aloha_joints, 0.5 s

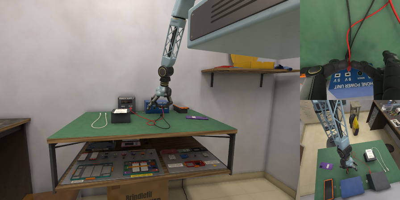R joints 5 59 3 96 -32 8 -40, 822 -47 891, 30 -5 -95, 37 93 6, 4, tips 0 -16 158, 30 102 174, 0 11 161, -30 95 176. Torso joints 695. Camera -81 423 1076, 92 -38 -12, -38 -92 1
[0.085, 1.029, 0.051, 1.683, -0.552, 0.148, -0.707, 0.02, 0.000, -0.016, 0.158, 0.030, 0.102, 0.174, 0.000, 0.011, 0.161, -0.030, 0.095, 0.176, 0.695]

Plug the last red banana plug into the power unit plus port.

[0.123, 1.110, 0.181, 1.563, -0.624, 0.228, -0.844, 0.00, 0.000, -0.007, 0.153, 0.030, 0.096, 0.176, 0.000, -0.005, 0.151, -0.030, 0.094, 0.176, 0.696]
